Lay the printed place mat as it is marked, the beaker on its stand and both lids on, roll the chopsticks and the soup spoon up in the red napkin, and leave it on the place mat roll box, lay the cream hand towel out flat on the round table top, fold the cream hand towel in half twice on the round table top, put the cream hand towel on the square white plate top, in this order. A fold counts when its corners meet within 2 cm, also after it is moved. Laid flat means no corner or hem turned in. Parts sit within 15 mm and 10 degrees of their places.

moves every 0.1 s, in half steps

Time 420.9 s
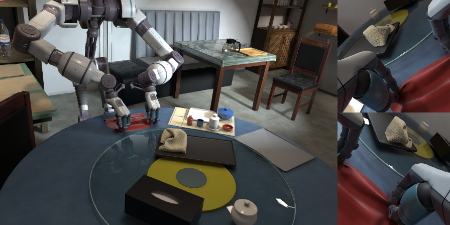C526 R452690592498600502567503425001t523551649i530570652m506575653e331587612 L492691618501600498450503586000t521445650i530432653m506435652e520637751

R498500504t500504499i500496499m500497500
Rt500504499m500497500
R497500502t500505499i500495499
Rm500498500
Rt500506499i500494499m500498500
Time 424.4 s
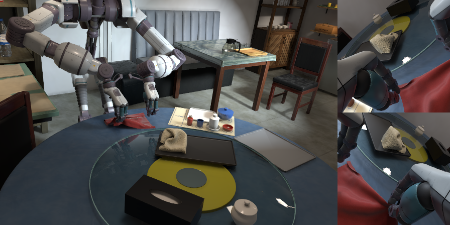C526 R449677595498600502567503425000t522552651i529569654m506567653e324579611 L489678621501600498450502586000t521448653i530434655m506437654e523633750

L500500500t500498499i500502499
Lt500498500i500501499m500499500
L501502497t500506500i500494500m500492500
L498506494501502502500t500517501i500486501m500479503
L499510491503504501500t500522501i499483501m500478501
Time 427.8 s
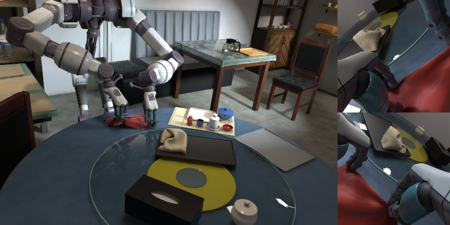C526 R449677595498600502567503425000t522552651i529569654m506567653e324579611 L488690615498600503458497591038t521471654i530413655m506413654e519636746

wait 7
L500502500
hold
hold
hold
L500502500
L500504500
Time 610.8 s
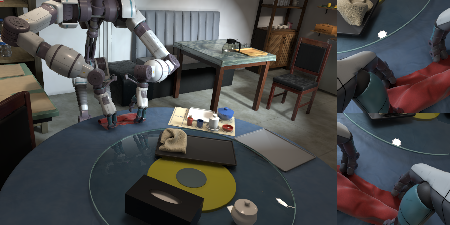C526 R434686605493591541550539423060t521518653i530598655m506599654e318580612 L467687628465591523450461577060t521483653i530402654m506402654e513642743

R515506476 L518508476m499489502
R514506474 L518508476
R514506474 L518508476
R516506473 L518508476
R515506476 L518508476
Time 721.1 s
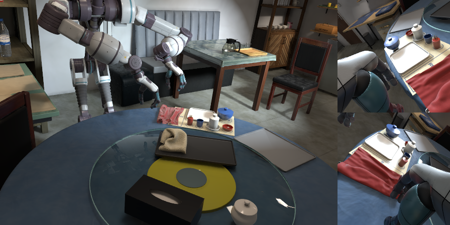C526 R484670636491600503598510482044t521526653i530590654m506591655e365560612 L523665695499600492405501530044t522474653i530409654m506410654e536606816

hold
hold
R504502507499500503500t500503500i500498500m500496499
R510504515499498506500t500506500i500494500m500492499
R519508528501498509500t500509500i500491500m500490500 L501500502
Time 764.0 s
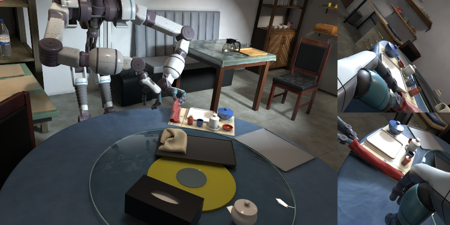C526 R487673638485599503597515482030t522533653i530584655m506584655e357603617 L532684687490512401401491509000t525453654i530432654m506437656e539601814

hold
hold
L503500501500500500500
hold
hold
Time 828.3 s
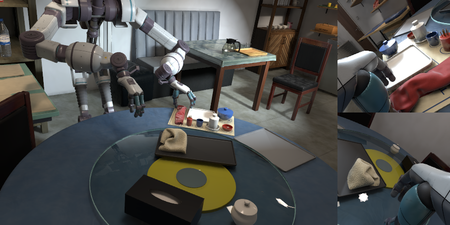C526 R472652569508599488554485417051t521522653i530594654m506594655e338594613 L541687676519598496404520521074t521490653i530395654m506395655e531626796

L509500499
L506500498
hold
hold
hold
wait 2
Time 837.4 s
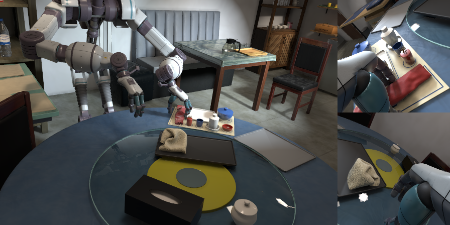C526 R472652569508599488554485417051t521522653i530594654m506594655e338594613 L531687648497600500402497521074t521490653i530395654m506395655e525636768

L498504501
L497506499
L497506499
L497506499
L497506502
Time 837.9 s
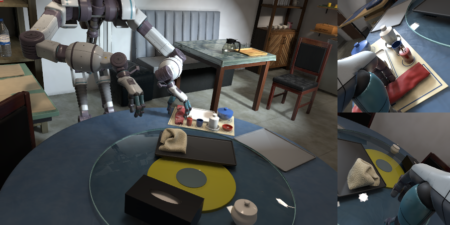C526 R472652569508599488554485417051t521522653i530594654m506594655e338594613 L530688648497600501402497521074t521490653i530395654m506395655e525636768

L494504502
L494502502
L493500500
L491502501
L491502501
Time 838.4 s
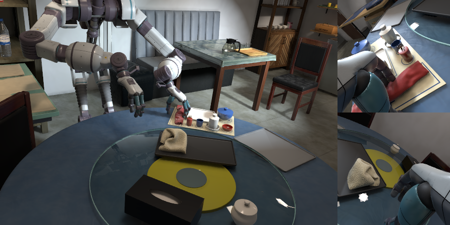C526 R472652569508599488554485417051t521522653i530594654m506594655e338594613 L529688649498600500402498521075t521490653i530395654m506394655e524637768

L492502503
L494500502
hold
L497500499
hold
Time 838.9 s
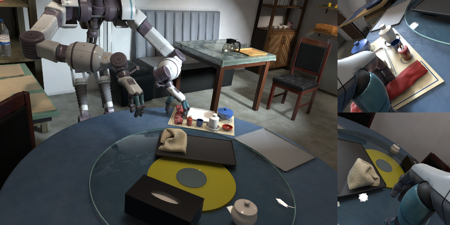C526 R472652569508599488554485417051t521522653i530594654m506594655e338594613 L527688649497600500402497521075t521490653i530394654m506394655e524637768

Li501501501
hold
hold
Li500501500
hold
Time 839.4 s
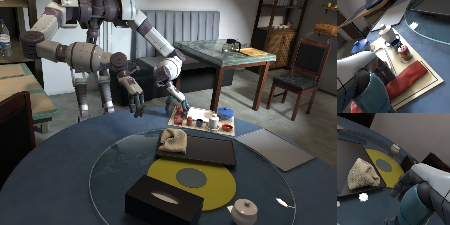C526 R472652569508599488554485417051t521522653i530594654m506594655e338594613 L527688649497600500402497521075t521490653i530394655m506394655e524637768

L498500501
L496500501
L496500501
L496500501i499501499
L494500502
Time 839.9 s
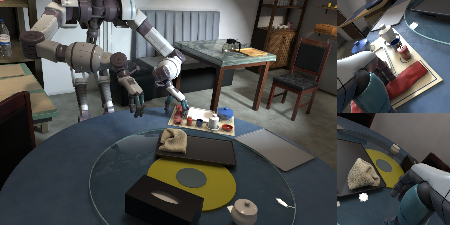C526 R472652569508599488554485417051t521522653i530594654m506594655e338594613 L527688649497600500402497521075t521490653i530395655m506394655e524637768

Le504496499
L496500501
hold
hold
Li501500501
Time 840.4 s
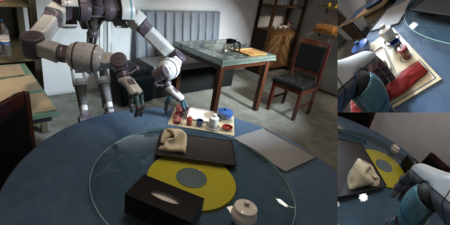C526 R472652569508599488554485417051t521522653i530594654m506594655e338594613 L526688649497600500402497521075t521490653i529395654m506394655e524637768

hold
hold
hold
hold
L502500499
L504500499
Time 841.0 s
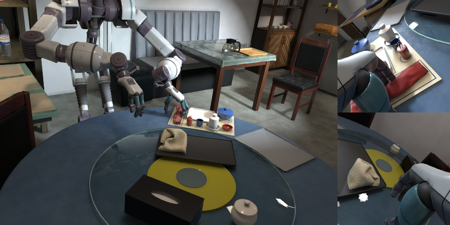C526 R472652569508599488554485417051t521522653i530594654m506594655e338594613 L526688649497600501402497521075t521490653i530394655m506394655e524637768

L509498499i500501499
L512496500
L513492498i500499500
L512490497
L511486498
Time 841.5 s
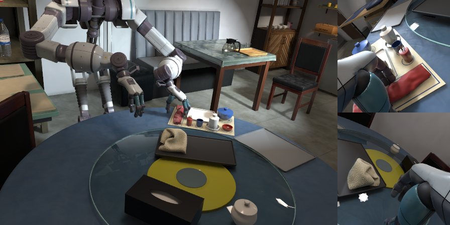C526 R472652569508599488554485417051t521522653i530594654m506594655e338594613 L529687649497600501402497521075t521490653i530394655m506394655e525636768

L509482499
L507478500
L506474498
L503470498
L502466499
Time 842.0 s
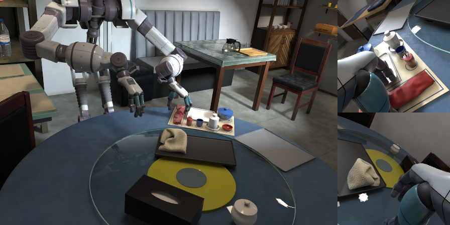C526 R472652569508599488554485417051t521522653i530594654m506594655e338594613 L530680648497600500402497521075t521490653i530394655m506394655e526634767

L497466499
L492466503500502500500t501498500i500501500m500502500e509486496
L479470504500504500500t501495500i500505500m500505500e507486500
L467474507500508500500t500492500i500508500m500508500e505492504
L452478510500510500500t500490500i500510500m500510500e501498504
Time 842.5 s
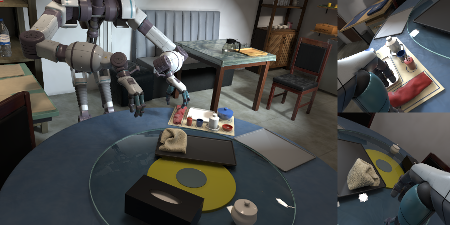C526 R472652569508599488554485417051t521522653i530594654m506594655e338594613 L525672649498600500403498525063t521484653i530400655m506401655e528632767

L447482513500512500500t500496500i500505500m500505500
L444480513500514500500t500497500i500505500m500505500
L445484514502514499500t500497500m500502500
L444484513502512499500t500501500i500501500m500501500
L444482513500512500500t500496499i500504499m500502499
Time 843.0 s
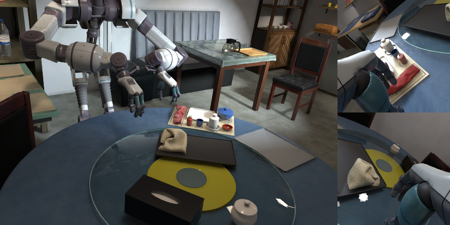C526 R472652569508599488554485417051t521522653i530594654m506594655e338594613 L511668653499600500407499536053t521480653i530406655m506406655e528632768

L443482511500512500500t500499500i500501500m500501500
L444482513500514500500t500498500i500502500m500501500
L444482513500514500500i500499500m500499500e501500494
L444482513500512500500e500500493
L444482513500512500500e498502489
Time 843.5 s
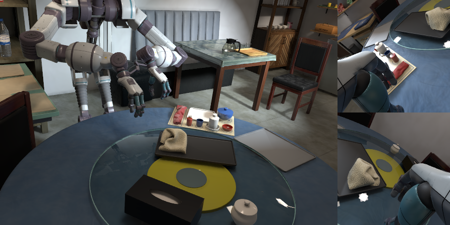C526 R472652569508599488554485417051t521522653i530594654m506594655e338594613 L497663656500600500411500546050t521477653i530407654m506407654e527633767

L443482511500512500500e495504489
L444484513500512500500
L450484511500512500500
L461488509500510500500
L474492505
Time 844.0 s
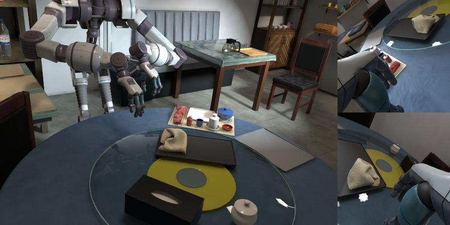C526 R472652569508599488554485417051t521522653i530594654m506594655e338594613 L484660659500600499416501554050t521477653i530407654m506407654e526634765

L488496503501502502500
hold
L500500500
hold
hold
R506500498500498500500t500497500i500503500m500503500
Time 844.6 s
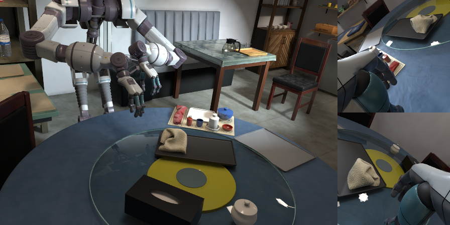C526 R472652569508599488554485417051t521522653i530594654m506594655e338594613 L483659659500600500416500555050t521477653i530407654m506407654e525635764

R514502496500494500500t500493500i500506500m500506500
R527504494500490500500t500491500i500509500m500509500
R538506492501486502500t500491500i500509500m500509500
R544508490501484502500
R546506487501482502500
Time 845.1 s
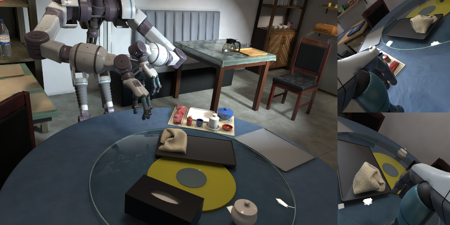C526 R479653567508599489562486422073t521512654i530605654m505605655e344594613 L483659659500600500416500555050t521477653i530407654m506407654e525635764

R547508488500480500500
R547506488502480499500
R547508488502480499500
R546506487500482500500e545490504
R547506488501482502500e548488504
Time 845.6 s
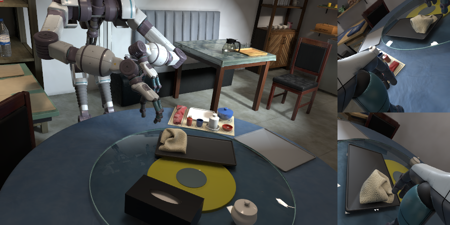C526 R491655565509599492574488434074t521511654i530606654m505606655e355593614 L483659659500600500416500555050t521477653i530407654m506407654e525635764

R547506488501482502500
R547510488501480502500
R547508488500480500500
R547504488502482499500
R546508489500482500500
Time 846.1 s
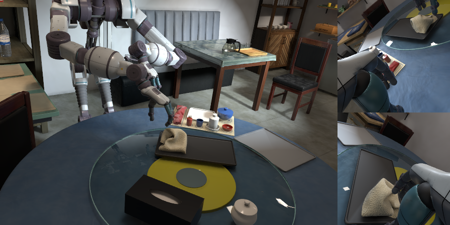C526 R504657561509599495585490449074t521511654i530606654m505606655e369592616 L483659659500600500416500555050t521477653i530407654m506407654e525635764

R544510490500484500500
R538514492500486500500
R526518492500490500500
R514520496500494500500
R503522498
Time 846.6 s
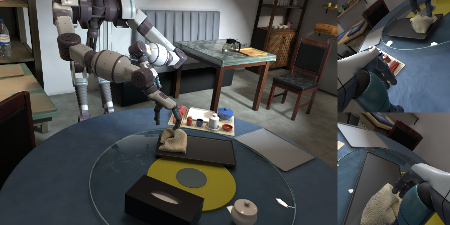C526 R511661560509600496590490457074t521511654i530606654m505606655e381594621 L483659659500600500416500555050t521477653i530407654m506407654e525635764

R502522499
R500518500
R501512502
hold
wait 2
R499504498
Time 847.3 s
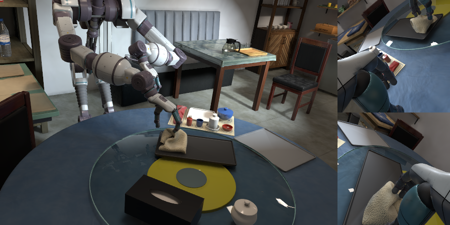C526 R512665560509599496590490457074t521511654i530606654m505606655e382597622 L483659659500600500416500555050t521477653i530407654m506407654e525635764

R499508498
R498512501
R498516501e500500500
R498520501
R498522501
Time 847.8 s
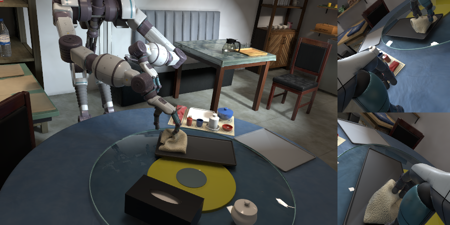C526 R511668560509599496590490457074t521511654i530606654m505606655e382597622 L483659659500600500416500555050t521477653i530407654m506407654e525635764

R497522502
R497522502
R498520501
R498522501
R498520501
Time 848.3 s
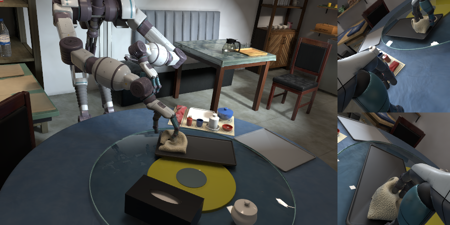C526 R510673560509599496590490457074t521511654i530606654m505606655e382600623 L483659659500600500416500555050t521477653i530407654m506407654e525635764

R498520501
R498516501
R498512501
hold
hold
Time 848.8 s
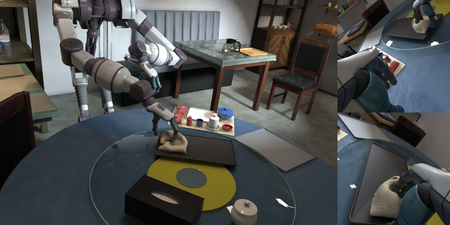C526 R510676560509599496590490457075t521511654i530606654m505606655e382602624 L483659659500600500416500555050t521477653i530407654m506407654e525635764

hold
Rt500501500
Rt501505500i500497501m500498500
Rt500501500i500498500
Rt500501500i500498500m500499500
Rt500506500i500495500m500497500
Rt500499500i500499500m500499500
R502502499t500505500i500495500m500497500
Rt500499500i500499500
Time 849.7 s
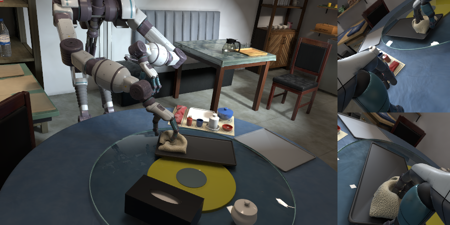C526 R510676560510599496590490457067t521515654i530603655m505604655e383602624 L483659659500600500416500555050t521477653i530407654m506407654e525635764

Rt500503500i500495500m500495500
Rt500503500i500497500m500498500
Rt501510499i500493500m500497499
Rt500500499i500498500m500498500
Rt500504500i500496500m500496500
Rt499498500i500499500m500499500
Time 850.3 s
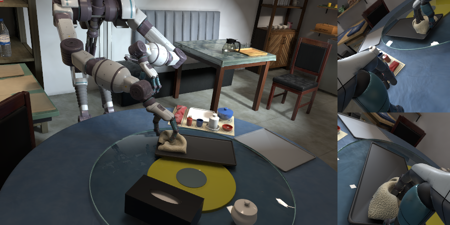C526 R510676560510599496590490457055t522522653i530597655m506598655e383602624 L483659659500600500416500555050t521477653i530407654m506407654e525635764

R502502499
Rt500503500i500497500m500498500
Rt501510499i500493499m500496499
Rt501517497i500488498m500494499
Rt501521496i500485498m500491499
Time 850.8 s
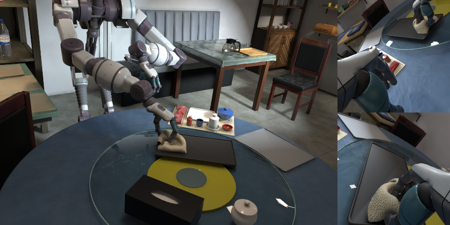C526 R511676560509599496590490457036t522534651i530588653m506593653e383602624 L483659659500600500416500555050t521477653i530407654m506407654e525635764

Rt501516496i500488498m500492499
Rt501512497i500490498m500493499
Rt500503500i500495500m500495500
R502500499
Rt499497502m500498501
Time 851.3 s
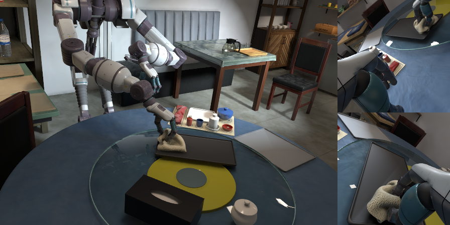C526 R511676560509599496590490457015t523545649i530578653m506583653e383602624 L483659659500600500416500555050t521477653i530407654m506407654e525635764

Rt499500501i500497500m500497500
Rt499499501i500499500m500498500
R500502500t500504500i500496500m500496500
R502502499t500503500
Rt501509497i500492498m500495499
Rt501510497i500492498m500495499
